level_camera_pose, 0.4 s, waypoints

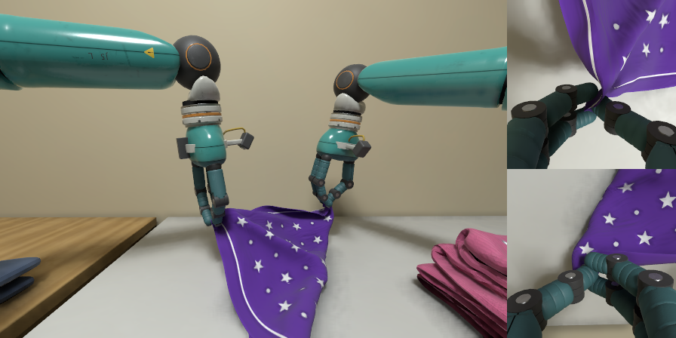R 159 109 446, -15 98 8, -97 -13 -21, 0, tips 0 -3 144, 12 2 146, -12 2 146. L -64 112 345, 9 99 10, 45 5 -89, 0, tips 0 8 144, 12 -3 147, -12 -2 146. Base. Head 0 6. Camera 220, 0 10 99, 100 0 0
R540527362485598508403487479000t500500500i500500500m500500500 L484528336509599510545505411000t500500500i500500500m500500500 B500500500 E500500

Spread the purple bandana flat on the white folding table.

R539519358483598510402482504000t500525483i500479488m500477486 L482519336511599512538507408000t500473483i500524486m500521487
